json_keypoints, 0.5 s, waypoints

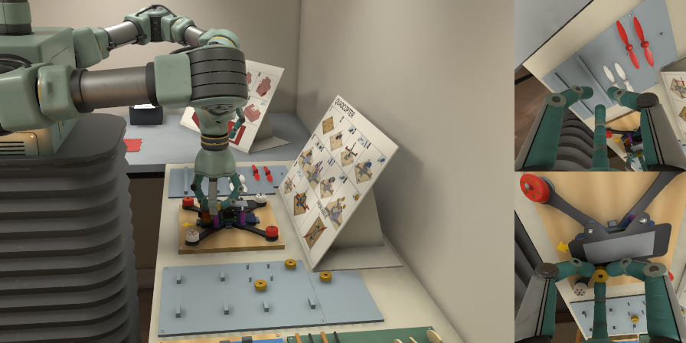R 410 -28 57, 0 0 -100, 77 -63 0, 19, tips 0 -17 134, 16 9 133, -15 9 133. L 448 304 130, 0 0 -100, 100 -5 0, 25, tips 0 21 147, 18 -10 147, -18 -10 146. Base. Camera 364 -1097 572, 12 92 -37, 99 -12 2
{"right": {"points": [409.6, -27.7, 177.3, 394.5, -15.4, 57.3, 424.8, -40.2, 57.4], "thumb": [0.0, -17.0, 133.7], "index": [15.5, 9.1, 133.5], "middle": [-15.5, 8.6, 133.0]}, "left": {"points": [447.6, 304.0, 250.5, 470.7, 303.1, 130.5, 425.3, 305.3, 130.4], "thumb": [0.0, 20.8, 146.8], "index": [17.8, -10.4, 146.7], "middle": [-17.8, -10.4, 146.3]}, "base": [0.0, 0.0, 0.000]}

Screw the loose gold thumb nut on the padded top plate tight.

{"right": {"points": [409.8, -28.6, 177.0, 402.0, -20.4, 57.0, 417.9, -36.6, 57.0], "thumb": [0.0, -11.9, 127.9], "index": [6.8, 4.2, 125.8], "middle": [-7.9, 4.9, 126.1]}, "left": {"points": [447.7, 303.9, 250.4, 470.8, 303.2, 130.5, 425.3, 305.4, 130.3], "thumb": [0.0, 20.5, 146.6], "index": [18.3, -10.0, 146.0], "middle": [-18.0, -10.3, 146.2]}, "base": [0.1, 0.0, 0.000]}
